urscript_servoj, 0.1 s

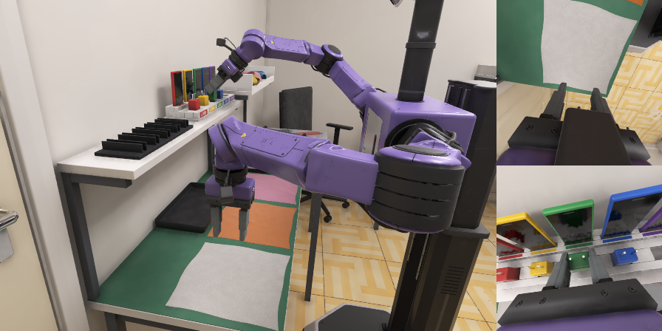R joints 136 38 63 90 69 76 30, 651 -192 1125, 71 -1 -71, -1 -100 0, 35. L joints 118 71 63 115 -49 -105 -17, 454 315 882, 1 0 -100, -100 2 -1, 48. Torso joints 646. Base. Camera 310 873 1254, 18 -92 -35, -98 -19 2
servoj([2.3695, 0.6679, 1.1067, 1.5638, 1.2074, 1.3229, 0.5279]) # right
rq_move(159) # right
servoj([2.0632, 1.2416, 1.1077, 1.9988, -0.8621, -1.8240, -0.2984]) # left
rq_move(124) # left
set_torso([0.646])
set_base([0.000, 0.000, 0.0000])

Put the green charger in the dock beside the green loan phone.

servoj([2.3660, 0.6690, 1.1056, 1.5624, 1.2056, 1.3187, 0.5290]) # right
rq_move(254) # right
set_base([0.000, 0.000, 0.0003])
